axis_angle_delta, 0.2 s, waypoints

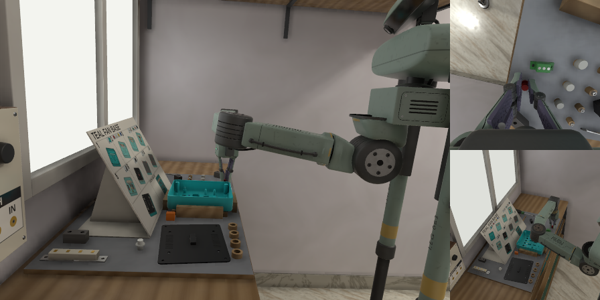R 661 -364 804, 1 0 -100, 88 47 1, 11. Base. Camera 462 802 1144, 17 -97 -19, -98 -18 6

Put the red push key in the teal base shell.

position: 0.0 0.2 1.8; rotation: 0.00 0.00 1.00 3.0; gripper: 0.7
